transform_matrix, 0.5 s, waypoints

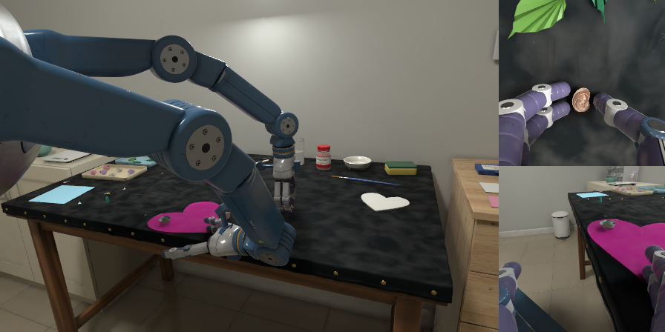R 403 171 21, -58 79 -21, 80 60 2, 126, tips 0 -75 146, 12 74 147, -12 74 147. L 698 237 19, 7 0 -100, 70 71 5, 24, tips 0 21 145, 12 -20 146, -12 -20 146. Camera 288 -565 425, 33 89 -30, 93 -36 -5
right matrix: -0.138 0.803 -0.580 0.403 0.155 0.596 0.788 0.171 0.978 0.019 -0.207 0.021; gripper: 0.126; thumb: 0.000 -0.075 0.146; index: 0.012 0.074 0.147; middle: -0.012 0.074 0.147
left matrix: -0.707 0.704 0.067 0.698 0.705 0.709 0.001 0.237 -0.046 0.048 -0.998 0.019; gripper: 0.024; thumb: 0.000 0.021 0.145; index: 0.012 -0.020 0.146; middle: -0.012 -0.020 0.146

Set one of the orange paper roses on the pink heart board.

right matrix: -0.124 0.804 -0.581 0.403 0.168 0.594 0.787 0.171 0.978 0.000 -0.209 0.020; middle: -0.012 0.076 0.146
left matrix: -0.707 0.704 0.065 0.698 0.705 0.709 0.001 0.237 -0.045 0.046 -0.998 0.018; gripper: 0.014; thumb: 0.000 0.017 0.145; index: 0.012 -0.016 0.146; middle: -0.012 -0.016 0.146
